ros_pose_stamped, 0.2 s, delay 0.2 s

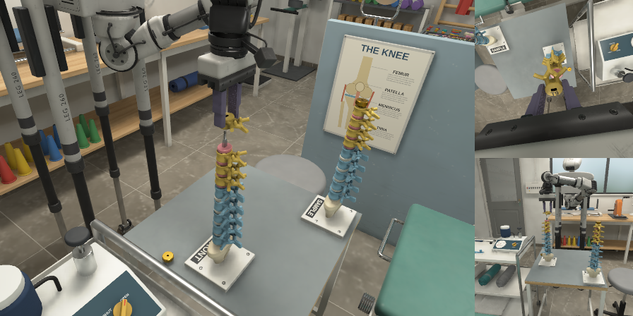R 713 -153 1130, 0 0 -100, -1 -100 0, 32. Base. Camera 1026 -607 1407, -44 71 -56, 83 56 5
pose: {position: {x: 0.7132, y: -0.1525, z: 1.1301}, orientation: {x: -1.000, y: 0.006, z: -0.001, w: 0.001}}
gripper: {position: 0.0321}
base: {forward: 0.0000, left: 0.0000, turn_left: 0.000}

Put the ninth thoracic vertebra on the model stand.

pose: {position: {x: 0.7163, y: -0.1600, z: 1.1235}, orientation: {x: -1.000, y: 0.006, z: -0.003, w: 0.000}}
gripper: {position: 0.0262}
